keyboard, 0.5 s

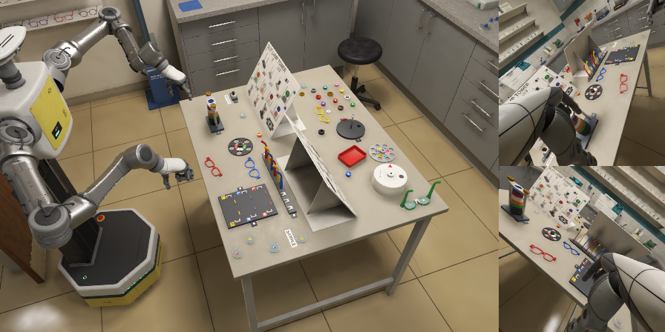R -339 1113 945, -1 100 0, 91 1 41, 54, tips 11 2 134, 16 96 135, 7 47 80, -11 43 72. L -393 1085 1438, 0 100 0, -95 0 31, 56, tips 11 -2 134, 16 -100 136, 6 -47 80, -11 -43 71. Base. Camera 1298, -5 74 67, 100 7 0

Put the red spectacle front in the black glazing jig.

R> d65 f51 w90 q4 x27 thumb 4 16 -11 index 1 -17 -11 L> w1 x27 thumb 4 -16 -12 index 0 16 -12
